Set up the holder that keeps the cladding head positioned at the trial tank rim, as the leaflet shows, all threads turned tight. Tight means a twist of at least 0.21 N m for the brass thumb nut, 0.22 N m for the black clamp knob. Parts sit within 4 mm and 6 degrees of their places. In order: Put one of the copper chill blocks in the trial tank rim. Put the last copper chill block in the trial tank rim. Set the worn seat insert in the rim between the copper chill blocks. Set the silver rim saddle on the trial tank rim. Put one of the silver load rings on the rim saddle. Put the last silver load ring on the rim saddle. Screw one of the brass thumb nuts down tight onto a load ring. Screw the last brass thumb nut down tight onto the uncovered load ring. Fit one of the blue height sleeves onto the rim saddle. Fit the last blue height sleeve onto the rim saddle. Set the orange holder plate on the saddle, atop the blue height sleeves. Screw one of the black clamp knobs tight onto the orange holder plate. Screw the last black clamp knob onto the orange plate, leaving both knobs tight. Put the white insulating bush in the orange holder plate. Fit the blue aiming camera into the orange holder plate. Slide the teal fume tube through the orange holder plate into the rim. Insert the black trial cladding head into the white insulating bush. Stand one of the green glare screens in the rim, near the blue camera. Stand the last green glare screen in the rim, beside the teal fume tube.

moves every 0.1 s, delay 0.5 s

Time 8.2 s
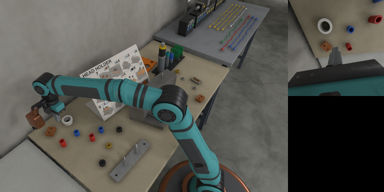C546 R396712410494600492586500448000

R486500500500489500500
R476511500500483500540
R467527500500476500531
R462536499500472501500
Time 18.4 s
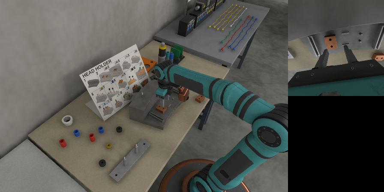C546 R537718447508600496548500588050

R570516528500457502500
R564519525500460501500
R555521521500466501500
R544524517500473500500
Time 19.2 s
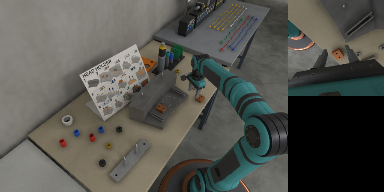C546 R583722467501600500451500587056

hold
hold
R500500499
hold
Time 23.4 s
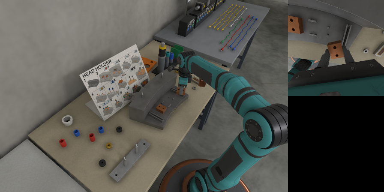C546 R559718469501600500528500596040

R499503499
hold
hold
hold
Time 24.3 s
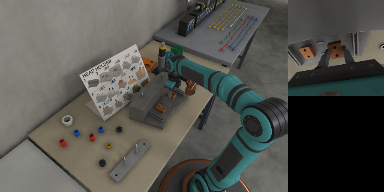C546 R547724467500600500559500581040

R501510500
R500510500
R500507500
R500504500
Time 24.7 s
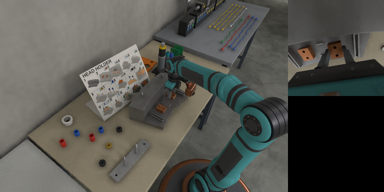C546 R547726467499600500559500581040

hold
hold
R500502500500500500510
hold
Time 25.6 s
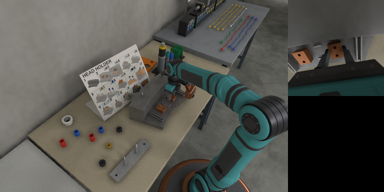C546 R547731467499600500559500581041

R505473504500501500500
R511465510
R523464522499503499500
R535469533499504498504
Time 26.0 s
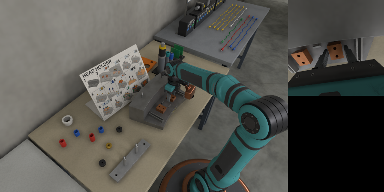C546 R547732468499600500559500581050

R545481543498505498500
R551493548498505498505
R554503551498505497500
R555509552498505497500
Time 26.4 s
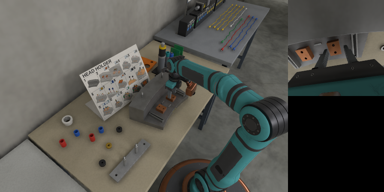C546 R549724469499600500559500580050

R554513552498505497500
R554516551499505497500
R552519549499505497500
R549522545499505497500
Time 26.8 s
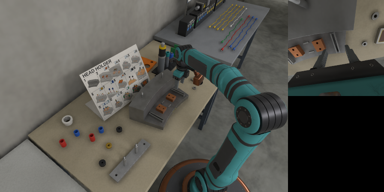C546 R562717482501600498563501577056

R540525538499504497500
R530526528499503498500
R518522517
R509517508500501499500
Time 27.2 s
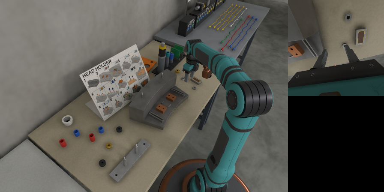C546 R581720500503600495568502573056

R503510502
hold
R499501499
hold
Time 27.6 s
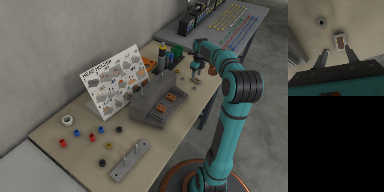C546 R595729514505600493571501570056

hold
hold
hold
R499498499
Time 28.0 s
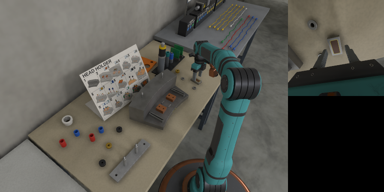C546 R598734517506600492572501569056

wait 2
R499504498500501499500
R499510498
R499513498
R499511499
R500506499
R500503499501500500460
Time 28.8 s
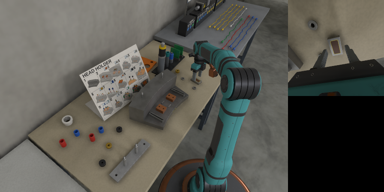C546 R597734517506600493572501569056

R500500499501500500460
R499499499500500500460
R499499499500500500490
R499498499500500500490
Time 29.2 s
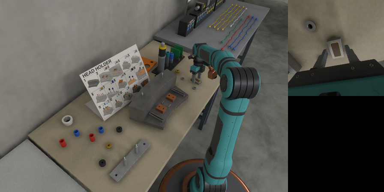C546 R597738516507599492573500569056

R499492499501500500490
R498484497500499500500
R493472492500494500500
R486464484500488500500
R474460472500478499500
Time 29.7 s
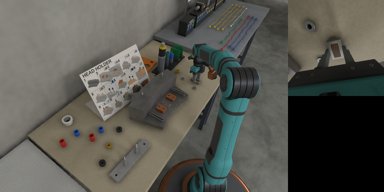C546 R597739516507599493573500569040

R464463461500469500500
R455470452500461500500
R450477447500457500500
R447483445500455500500
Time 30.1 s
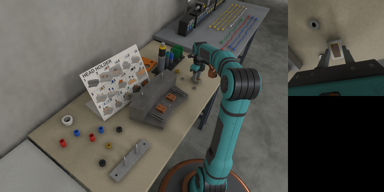C546 R596733515507599493570500571040

R446486443500454500500
R446487443500453501500
R446487443500453501500
R446489443499454501500
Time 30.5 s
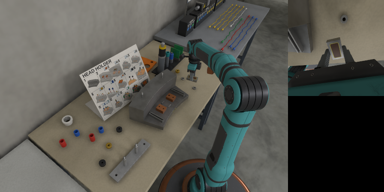C546 R584722502510599496539500592040

R447491445499455500500
R452496449499459500500
R457501455500464501500
R466509464500471501500
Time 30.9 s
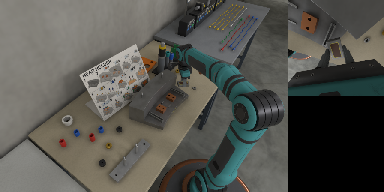C546 R565717483511599502484500599040

R474514473500478501500
R485516484499487501500
R492514492
R498509497
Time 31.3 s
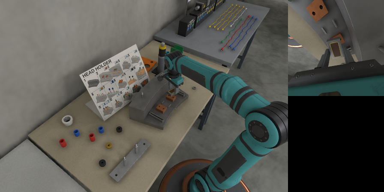C546 R547715465509599507437501578040

hold
R500500499
hold
hold
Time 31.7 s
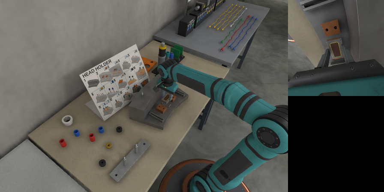C546 R539720456507599508420500560040

hold
hold
R502498499
hold
hold
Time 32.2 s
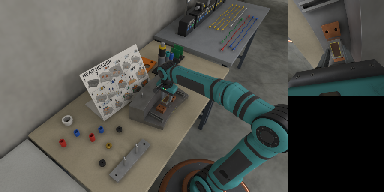C546 R539723456506599508420500559040

hold
hold
hold
hold
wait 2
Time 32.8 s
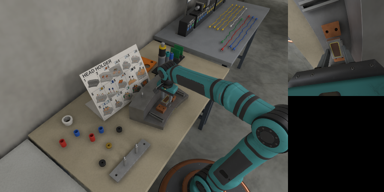C546 R539723456506599508420500559040

hold
R501499501504499498500
R502500501507498495500
R502502501508499495500
R501504500505499496500
R500504500503500498500
R500504499
R500502498
R500501497
R500501498499500501500
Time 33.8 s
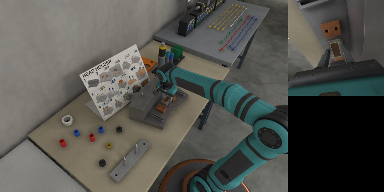C546 R539723456510599514419500558040

R500503499
R500505500497500502500
R501507500496500503500
R501507500495500504500
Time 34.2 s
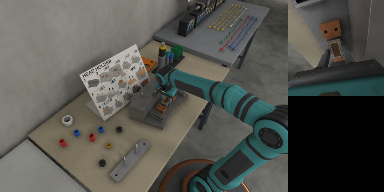C546 R539725456512598516419500558040

R501508500496500504500
R501506499497500502500
R501505499
hold
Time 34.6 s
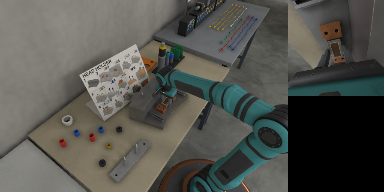C546 R539727456511598515419500558040

R500502499
hold
hold
hold
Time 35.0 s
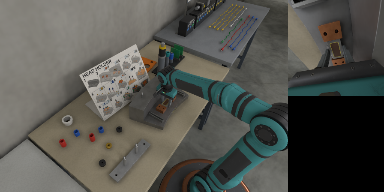C546 R539730456507599510419500558040

R501500500500500500510
hold
hold
R500499499
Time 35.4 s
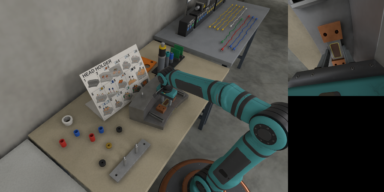C546 R539731456507599509419500558040

R500498499
R500492499
R500484498
R497468494500497501500
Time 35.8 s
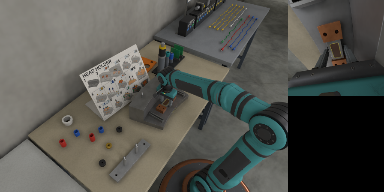C546 R539731456507599509419500558050

R494456487500494501500
R486449474499487501500
R478450460499481501518
R469458447498474501500
R464469438498469501538
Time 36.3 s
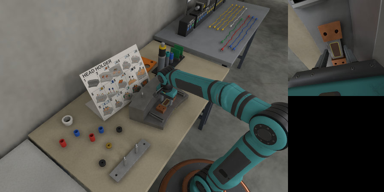C546 R539729456507599509419501558050

R461480432497466500500
R460487429497465500521
R459492428496464500500
R459494427496464501500
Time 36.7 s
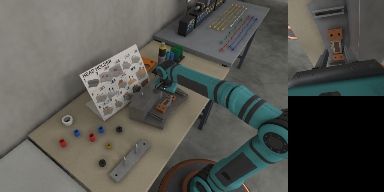C546 R535714449505599509412500547051

R459494427496464501500
R459494427496464500500
R459496427496464500500
R460498428496465499500
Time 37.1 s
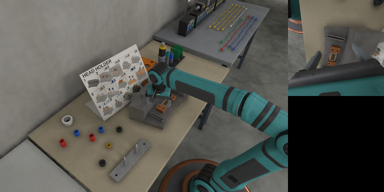C546 R522705427502600509401501511109

R463503431496467499500
R466508437497470499500
R472516449497476500500
R479521462498482500500
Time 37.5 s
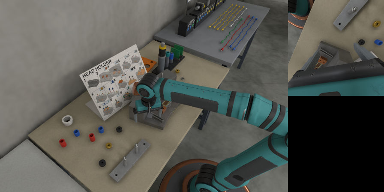C546 R508703402499600506405501468110

R488522477498489500500
R494519488
R499512495
hold
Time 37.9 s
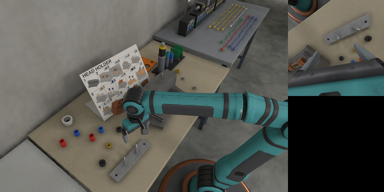C546 R495703379500600502425502434110

hold
hold
R500506500
R500515500
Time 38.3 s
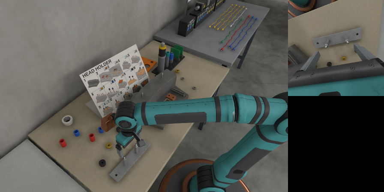C546 R489710369500600501438501422110

R500526500
R500533499
R500536499
R501535499
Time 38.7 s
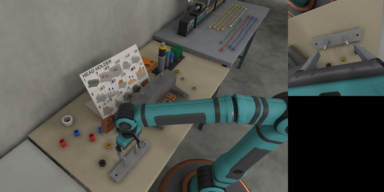C546 R489712369500600500438500422110

R501527499
R501518499
R501509499
R501504500500500501460
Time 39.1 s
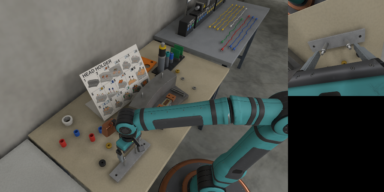C546 R489721369500600500438500422110

R501500500500500501460
R501499500500500500460
R501499500500500500490
R501498500500500500490
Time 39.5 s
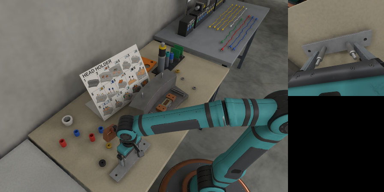C546 R489730369500600500438500422110

R501493500500500500490
R501484501
R502469504
R504454511
R508441524
R512438537
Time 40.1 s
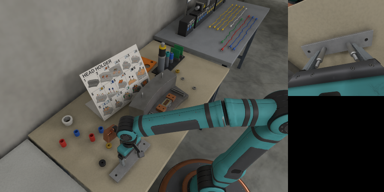C546 R489731369500600500438500422100

R516442550500499501500
R518451559
R520459565
R521465568
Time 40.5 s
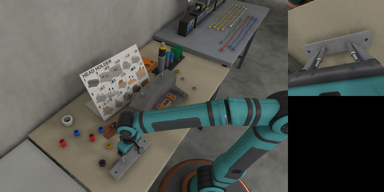C546 R489724371500600500438500422100

R521470570501499500500
R522472572
R522474573
R523475573
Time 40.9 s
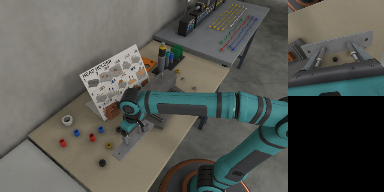C546 R494705386500600499438499421100

R522475573500499500500
R522475573
R522477573
R523480573501499499500
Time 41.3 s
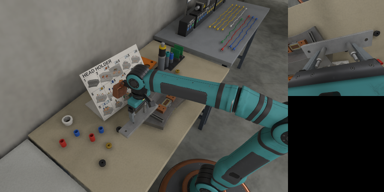C546 R500695410499600499439499421100

R523485572
R521490568
R518500557501499500500
R514508543
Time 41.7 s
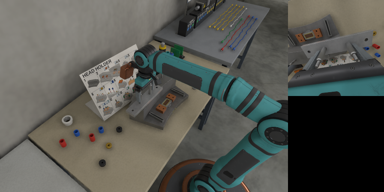C546 R507687435499600499440499420100

R509512525
R505511512
R502507503
hold
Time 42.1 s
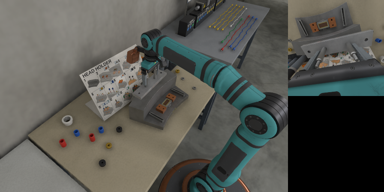C546 R515683459500600499441499419100

hold
hold
R500501500
R499506500
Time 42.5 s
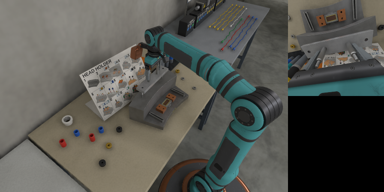C546 R518687471500600500441500419100

R499509500
R500509499
R501510499
R501513499
